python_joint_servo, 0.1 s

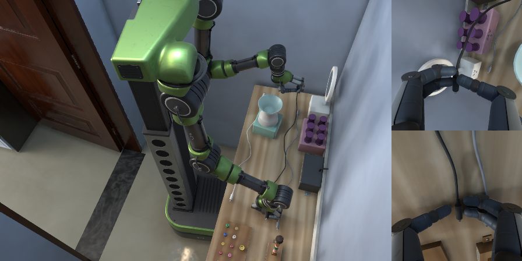R joints 12 -1 72 0 -104 1, 377 -286 819, 13 -3 -99, 97 -22 13, 19, tips 0 -17 126, 12 19 130, -12 19 130. L joints 3 -14 126 1 -104 -9, 475 220 1086, 74 -9 -67, -66 8 -74, 2, tips 0 9 123, 12 -9 130, -12 -11 131. Torso joints 828. Base. Camera 283 -830 2318, -17 53 -83, 98 16 -10
right.servo_j([0.214, -0.013, 1.257, 0.001, -1.810, 0.009])
right.gripper.move(0.019)
right.move_thumb(0.000, -0.017, 0.126)
right.move_index(0.012, 0.019, 0.130)
right.move_middle(-0.012, 0.019, 0.130)
left.servo_j([0.046, -0.245, 2.192, 0.024, -1.809, -0.164])
left.gripper.move(0.002)
left.move_thumb(0.000, 0.009, 0.123)
left.move_index(0.012, -0.009, 0.130)
left.move_middle(-0.012, -0.011, 0.131)
torso.move(0.828)
base.move(0.000, 0.000, 0.000)

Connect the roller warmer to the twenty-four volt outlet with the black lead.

right.servo_j([0.214, -0.008, 1.238, 0.003, -1.789, 0.010])
right.gripper.move(0.025)
right.move_thumb(0.000, -0.023, 0.132)
right.move_index(0.012, 0.019, 0.131)
right.move_middle(-0.012, 0.020, 0.130)
left.servo_j([0.045, -0.242, 2.192, 0.024, -1.812, -0.162])
left.gripper.move(0.000)
left.move_thumb(0.000, -0.006, 0.114)
left.move_index(0.012, 0.007, 0.119)
left.move_middle(-0.012, 0.008, 0.118)
